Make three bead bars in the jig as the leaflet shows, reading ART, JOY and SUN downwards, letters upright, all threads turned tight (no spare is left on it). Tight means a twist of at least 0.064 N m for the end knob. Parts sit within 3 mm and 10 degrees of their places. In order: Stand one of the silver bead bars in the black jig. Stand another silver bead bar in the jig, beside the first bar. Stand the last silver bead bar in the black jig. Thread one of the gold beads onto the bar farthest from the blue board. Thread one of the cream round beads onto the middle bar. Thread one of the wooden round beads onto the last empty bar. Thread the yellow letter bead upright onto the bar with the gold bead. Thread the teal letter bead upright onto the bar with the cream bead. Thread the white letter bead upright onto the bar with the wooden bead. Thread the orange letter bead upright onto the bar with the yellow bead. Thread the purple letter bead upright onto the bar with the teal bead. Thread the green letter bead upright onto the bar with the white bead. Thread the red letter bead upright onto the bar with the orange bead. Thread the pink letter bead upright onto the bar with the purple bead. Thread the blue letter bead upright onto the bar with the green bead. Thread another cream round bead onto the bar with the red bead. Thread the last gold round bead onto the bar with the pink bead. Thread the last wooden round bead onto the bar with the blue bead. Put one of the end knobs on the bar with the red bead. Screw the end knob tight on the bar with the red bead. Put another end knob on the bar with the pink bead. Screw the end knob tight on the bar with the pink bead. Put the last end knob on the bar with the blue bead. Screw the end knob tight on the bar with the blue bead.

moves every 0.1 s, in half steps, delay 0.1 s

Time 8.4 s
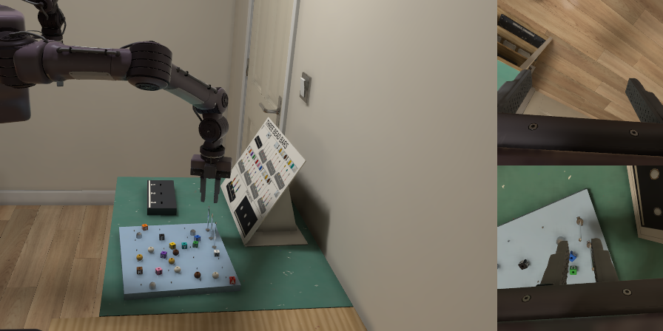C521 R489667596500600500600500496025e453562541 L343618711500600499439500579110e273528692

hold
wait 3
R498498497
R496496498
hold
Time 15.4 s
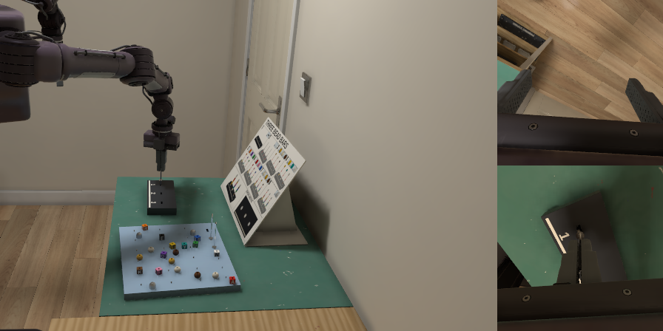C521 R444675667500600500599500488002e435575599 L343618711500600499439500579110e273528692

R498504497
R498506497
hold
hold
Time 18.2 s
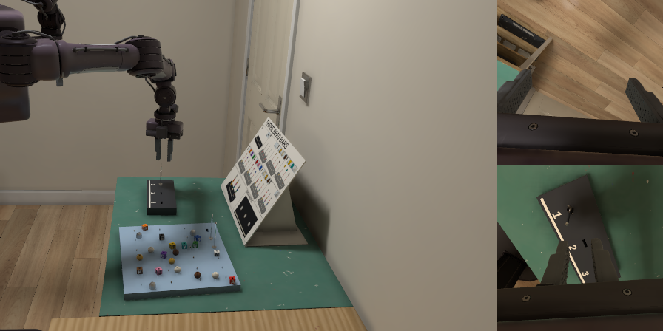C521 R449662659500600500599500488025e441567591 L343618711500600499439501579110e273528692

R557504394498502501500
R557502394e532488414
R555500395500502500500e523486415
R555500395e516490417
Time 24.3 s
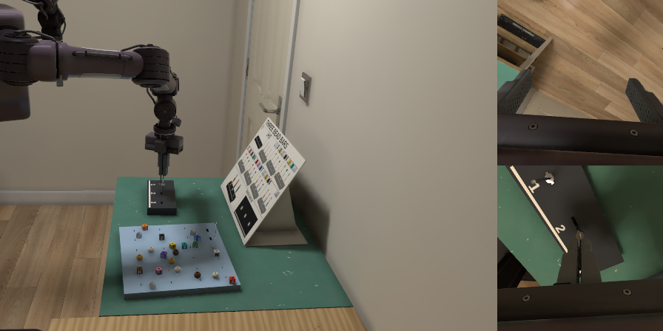C521 R448671648500600499598500478002e447571580 L343618712500600499439501579110e273528692

R499510498
R500502496
hold
hold
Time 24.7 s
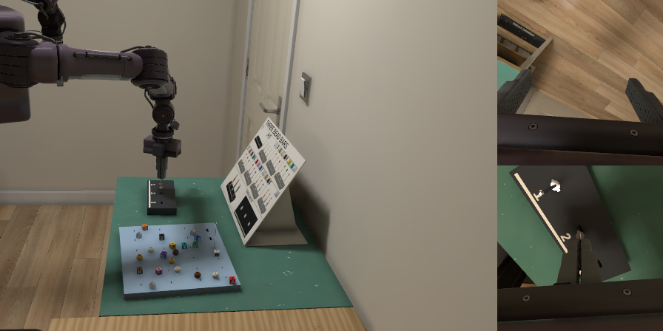C521 R447674649500600500598500478002e446572582 L343618711500600500439500579110e273528692

hold
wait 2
R500500496
hold
R500498496
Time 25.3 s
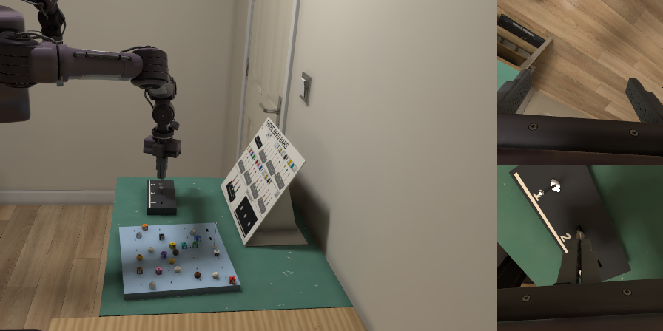C521 R447674649500600500598500478002e446572582 L343618711500600499439500579110e273528692

hold
hold
R501502497500502500500
R501504497
R498504497
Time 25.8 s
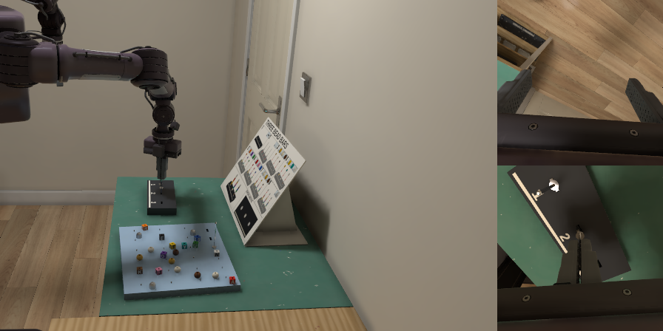C521 R447674649500600500597500477002e446572582 L343618711500600499439500579110e273528692

R498504497
R500506496
R501506497
hold
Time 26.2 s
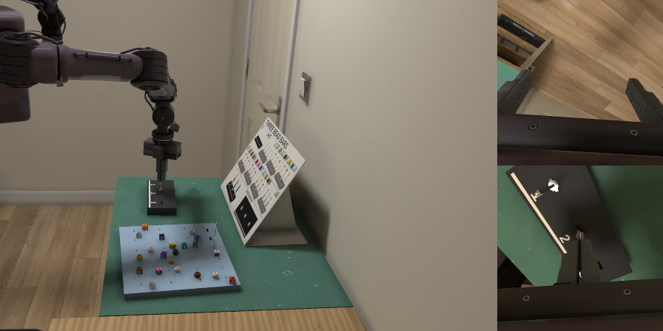C521 R447676649500600500597500477002e446573583 L343618711500600499439500579110e273528692

hold
hold
R498504497
R500510496
R500512496
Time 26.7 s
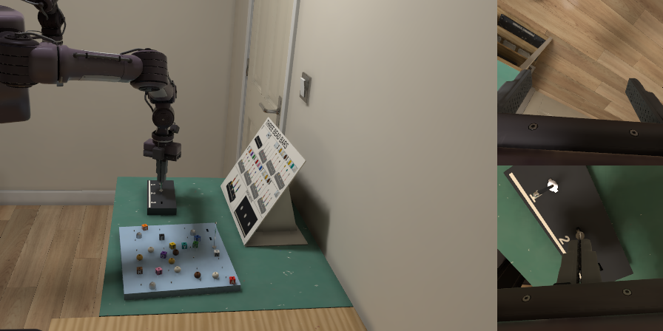C521 R447677649500600500597500477002e446573583 L343618711500600499439500579110e273528692

R500510496
hold
hold
R501500497500500500523
hold
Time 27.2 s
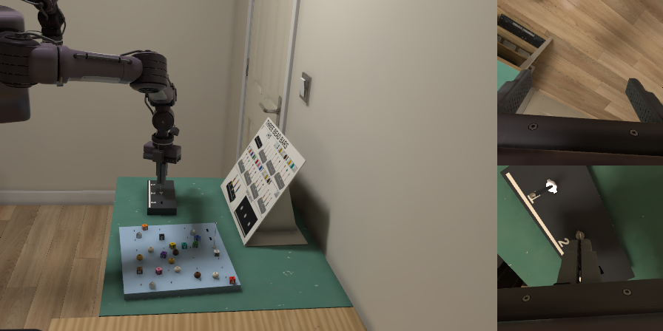C521 R447679649500600500597500477002e445575583 L343618711500600499439500579110e273528692

hold
hold
hold
hold
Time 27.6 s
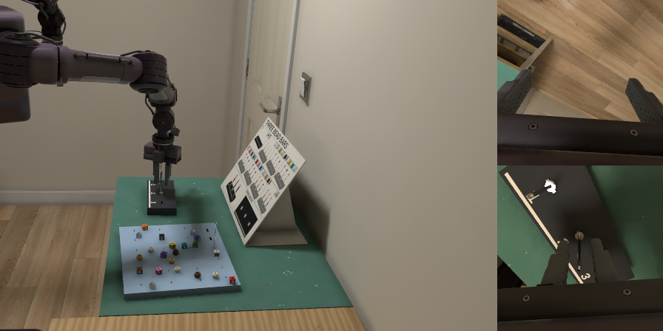C521 R448679649500600500597500477025e445575583 L343618711500600499439500579110e273528692

R498494497
R498474497
R499452498
R500436496
R504430488
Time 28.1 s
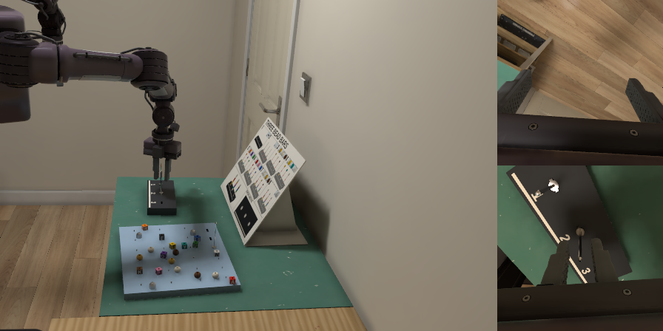C521 R447674649500600500597500477025e446572582 L343618711500600499439500579110e273528692

R517446463
R533468435
R548486414
R556498401500502500500
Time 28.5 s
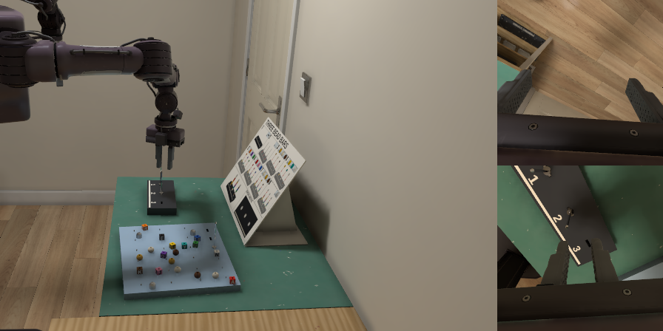C521 R451662642500600500597500477025e450565573 L343618712500600499439501579110e273528692

R557504399
R558502400
R558500400
R557502399e497488427
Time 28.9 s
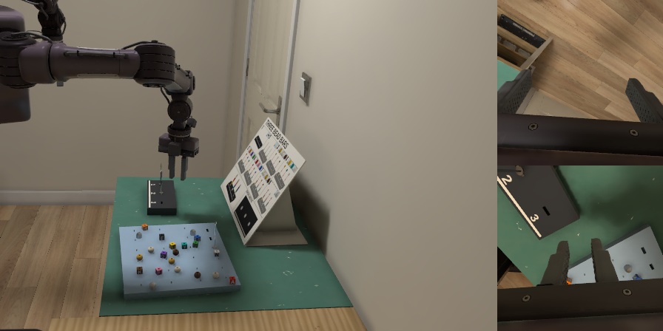C521 R465662621500600500597500476025e453564553 L343618711500600499439500579110e273528692

R557502399
R559500402500502500500
R560498399
R558498400
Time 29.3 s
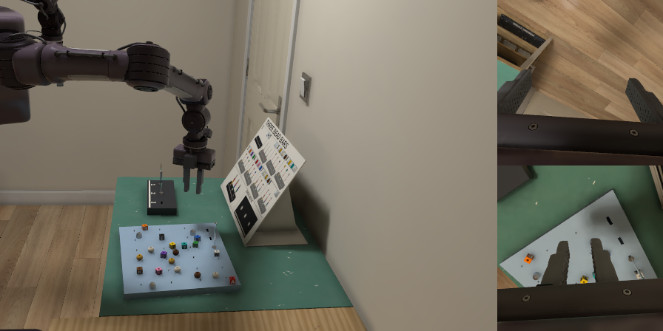C521 R478663599500600500597500476025e452562536 L343618711500600499439500579110e273529692

R553498408
R547500417
R539508434
R527518453
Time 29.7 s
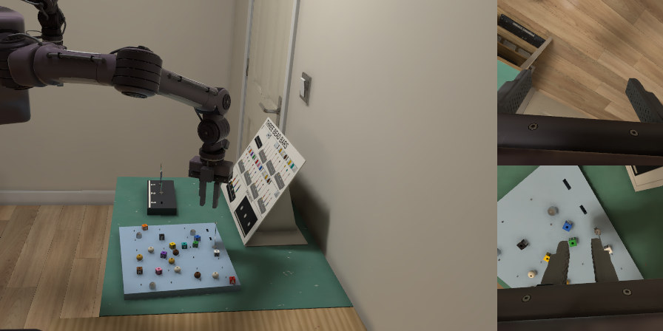C521 R491663579500600500597500475025e449563525 L343618711500600499439500579110e273529692

R514524473
R505520490
R501510497
R497502499
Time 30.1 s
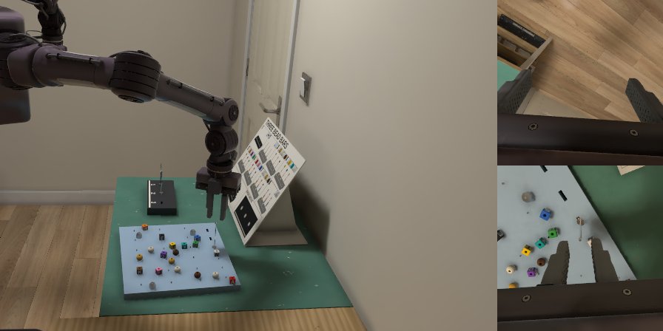C521 R495668572500600500597500475025e449565524 L343618711500600499439500579110e273529692

hold
hold
hold
hold
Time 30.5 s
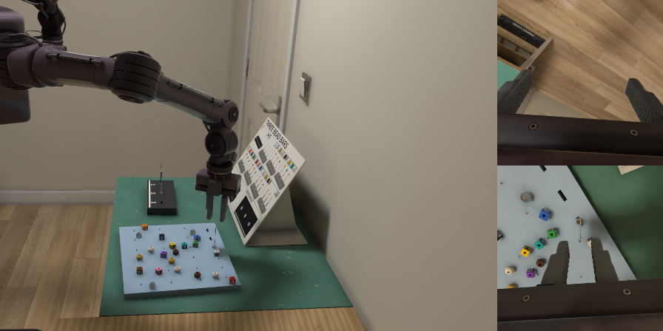C521 R495668572500600500597500475025e449565524 L343618711500600499439500579110e273529692

R498498501
R497498502
R497498502500502500500
hold
hold
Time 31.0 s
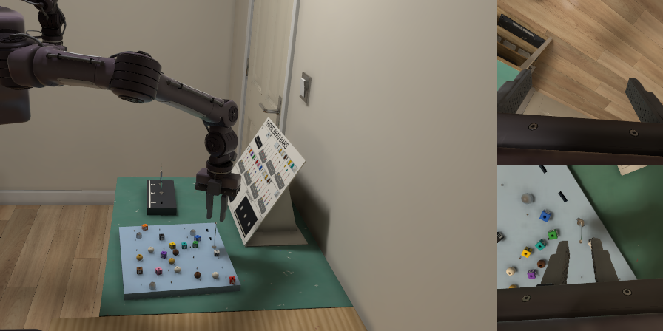C521 R495668572500600500597500475025e449565524 L343618711500600499439500579110e273529692

hold
R499514498
R500532500e508506521
R500544500
R500548500
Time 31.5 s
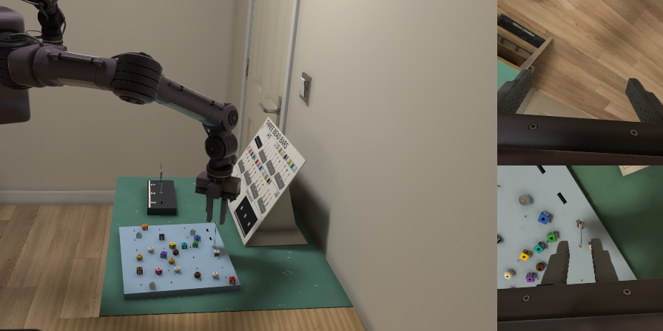C521 R495672572500600500597500475025e449566526 L343618711500600500439500579110e273528692

R496542498
R497528499
R499512498
hold
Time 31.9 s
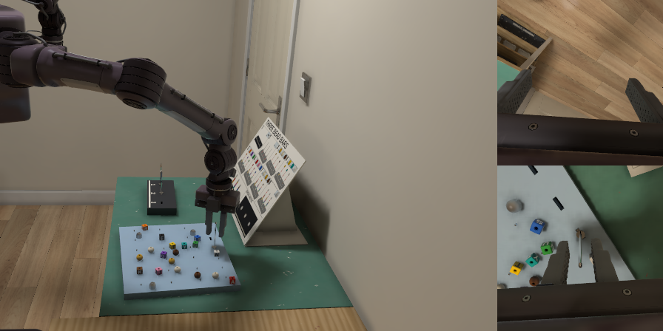C521 R495681572500600500597500475025e450570529 L343618711500600499439500579110e273528692

hold
R497498499500500500475
hold
hold
hold
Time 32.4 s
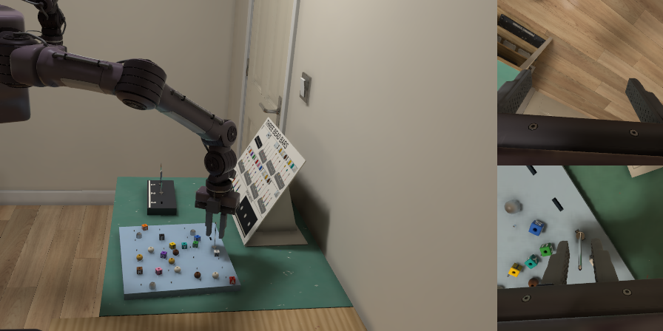C521 R495681572500600500597500475025e450570529 L343618711500600499439500579110e273528692

hold
hold
R497496499
R499476498
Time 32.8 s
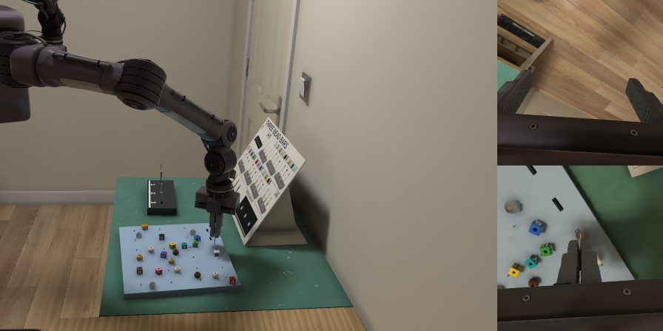C521 R495681572500600500597500475002e450570529 L343618711500600499439500579110e273528692

R497452502
R486442516
R472446534
R453462560500502500500
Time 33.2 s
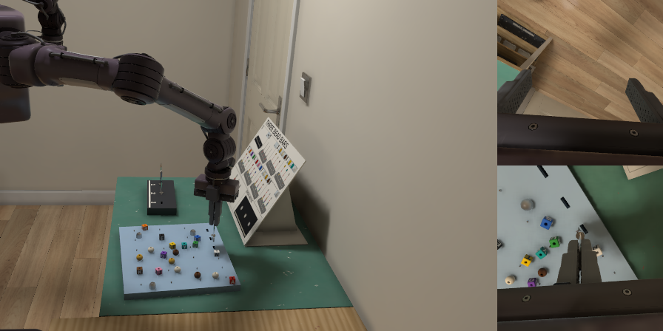C521 R493671575500600500597500475002e450566526 L343618711500600500439500579110e273528692

R439480583500504500500
R432490594500504500500
R427496595500504500500e514498557
R428500592500504500500e513498567
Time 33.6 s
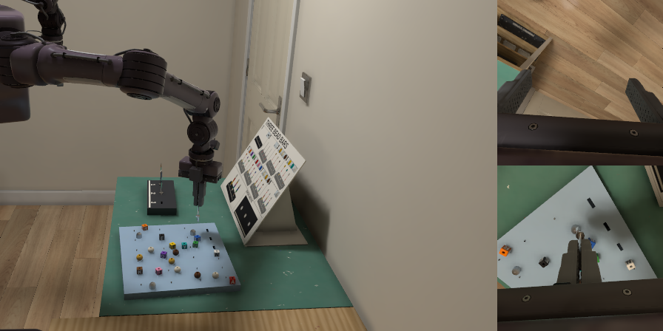C521 R480667593500600500596500472002e451565531 L343618711500600499439500579110e273528692

R428500592500504500500
R428502592500504500500
R431502593501504502500
R435502588
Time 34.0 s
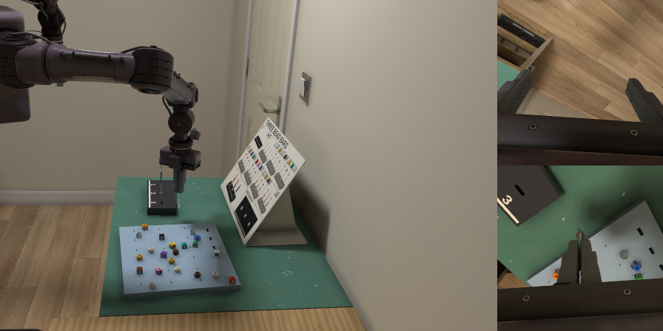C521 R464668614500600500595500469002e453566546 L343618711500600499439500579110e273528692

R440502577500502500500
R453510560
R465520543502502499500
R482524523
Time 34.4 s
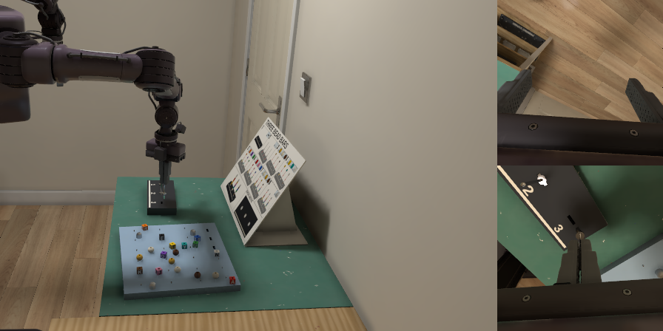C521 R452670630500600499595500467002e452569562 L343618712500600499439500579110e273528692

R494522506
R499512498
hold
hold
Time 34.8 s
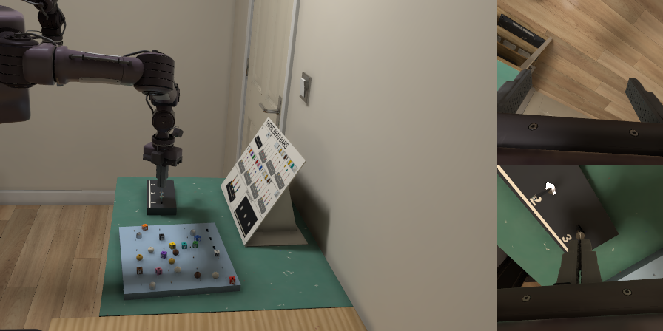C521 R450674632500600500594500467002e452571566 L343618711500600499439500579110e273528692

hold
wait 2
R501500494
hold
hold
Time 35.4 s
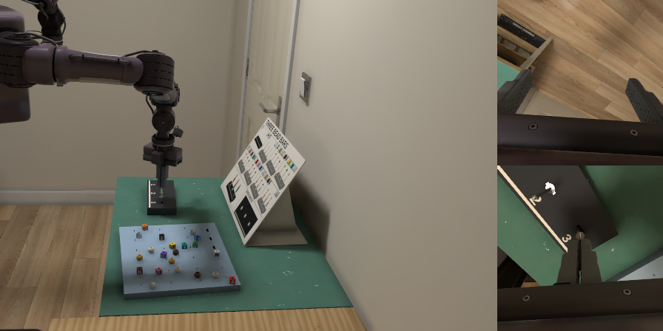C521 R450674632500600500594500467002e452571565 L343618711500600499439500579110e273528692

hold
R499500498
R499504498
R499504498
R501504497
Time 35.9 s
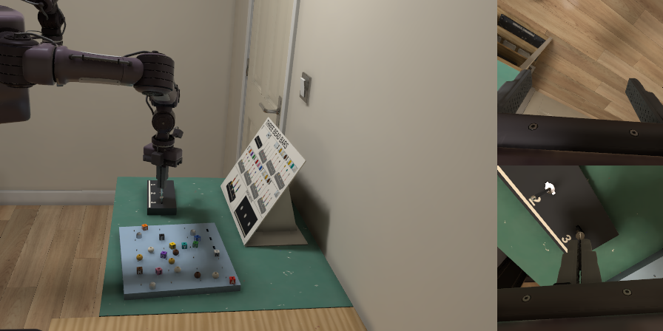C521 R450675632500600500594500467002e452572566 L343618711500600499439500579110e273528692

R501504497
R499506498
hold
hold
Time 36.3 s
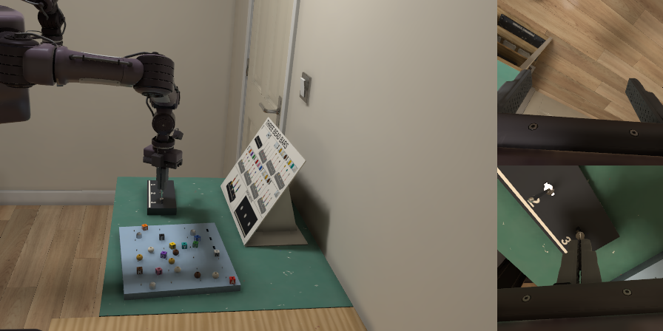C521 R450676632500600500594500467002e451573566 L343618711500600499439500579110e273528692

hold
R500504496
R500510496
R501512497
R501510497
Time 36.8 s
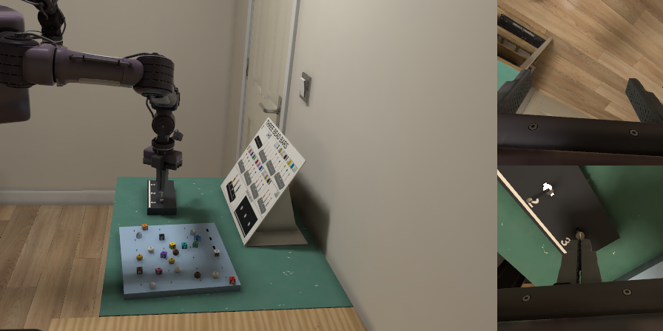C521 R450677632500600500594500467002e451573566 L343618711500600499439500579110e273528692

R498506497
hold
hold
hold
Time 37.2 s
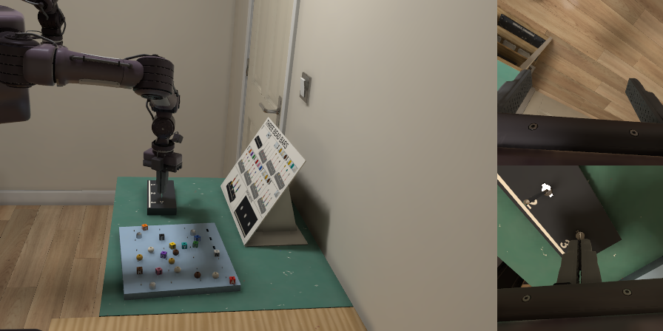C521 R450679632500600500594500467002e451574566 L343618711500600499439500579110e273528692

hold
R501500497500500500523
hold
hold
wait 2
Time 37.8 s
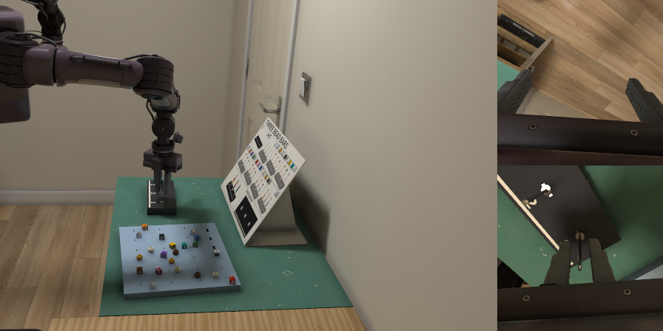C521 R450679632500600500594500467025e451574566 L343618711500600499439500579110e273528692

hold
R499494498
R499472498
R498448497e503470493
R499436494e505462492
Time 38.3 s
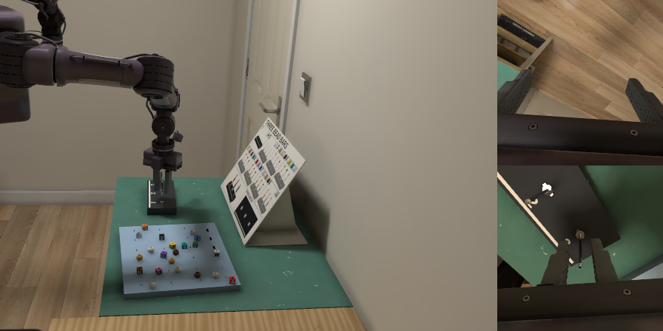C521 R450676632500600500594500467025e451573566 L343618711500600499439500579110e273528692

R498436485
R499460456
R498490426
R496514399
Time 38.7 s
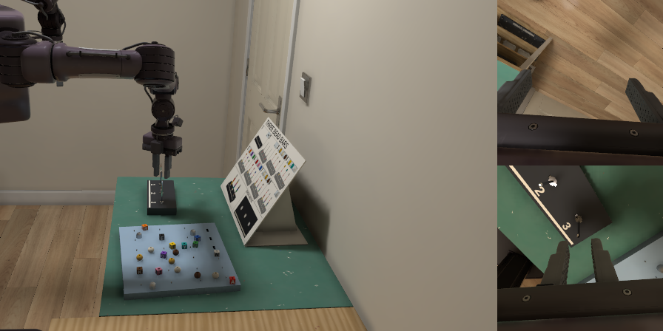C521 R450664628501600500594500467025e453566560 L343618712500600499439501579110e273528692

R495526383
R494528377
R492526378
R493524379
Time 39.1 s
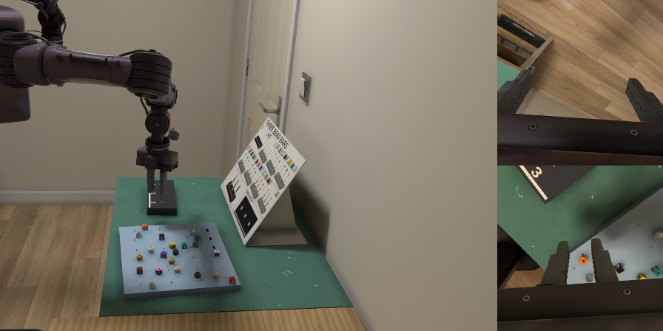C521 R450669604500600500594500467025e452567537 L343618711500600499439500579110e273528692

R493524379498498501500
R493522379
R494520381
R494520384500498500500
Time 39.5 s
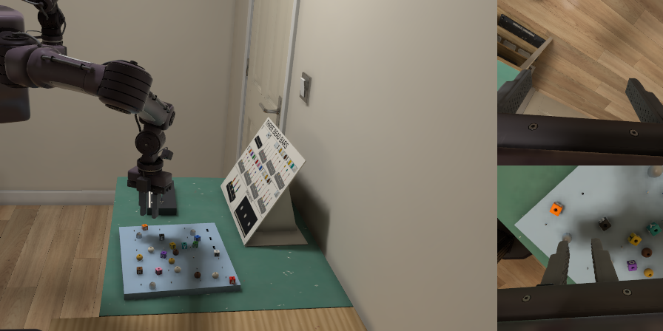C521 R449674577500600500595500468025e443569513 L343618711500600499439500579110e273528692

R493518394
R495524413
R497530438
R498530466
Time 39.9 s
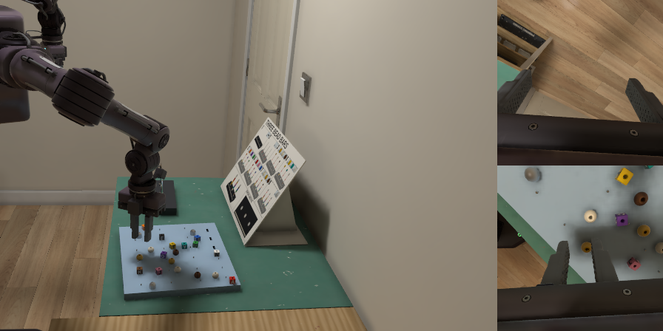C521 R448679554500600500595500469025e429570494 L343618711500600500439500579110e274528692

R499524487
R501512497
hold
hold
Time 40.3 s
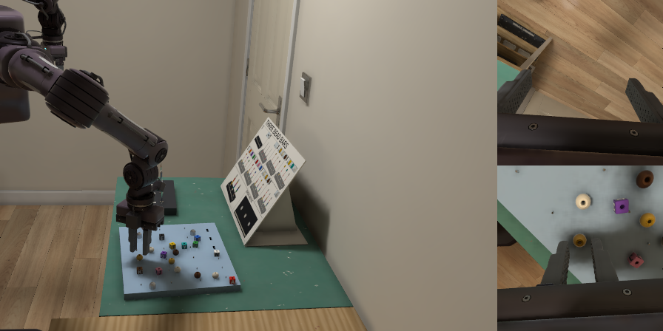C521 R448684550500600500595500469025e428571493 L343618711500600499439500579110e274528692

hold
hold
R498500501
R497500502
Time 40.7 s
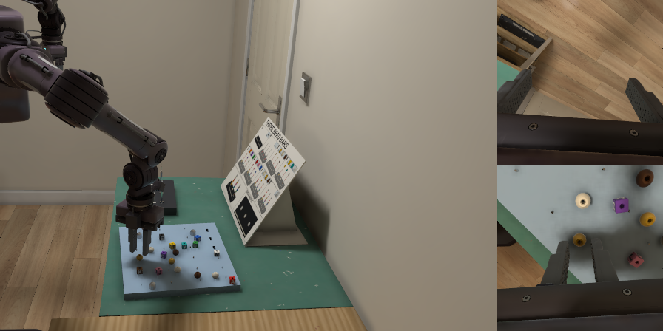C521 R448684550500600500595500469025e428571493 L343618711500600500439500579110e274528692

hold
hold
hold
R499508498
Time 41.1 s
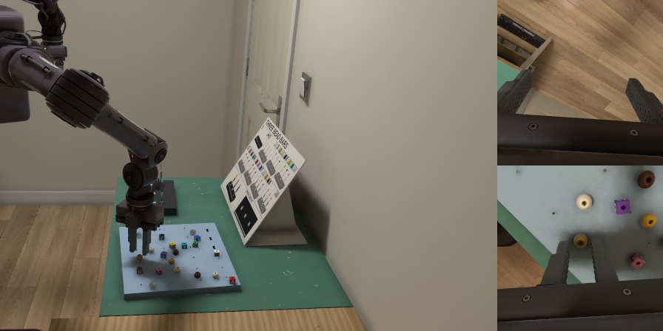C521 R448685550500600500595500469025e428571493 L343618711500600499439500579110e274528692

R500516500
R500518500
R497516499
R497508499
